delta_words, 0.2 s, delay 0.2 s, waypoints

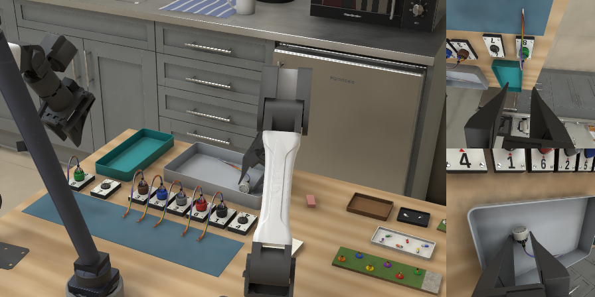R 64 757 1239, -41 90 12, -85 -43 30, 32. L -339 653 1254, 30 83 46, -81 -3 58, 42. Camera 778, 0 47 88, 100 -1 0

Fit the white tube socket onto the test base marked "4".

R left 3 down 1 tipright 2 close 3 L down 1 tipaway 0
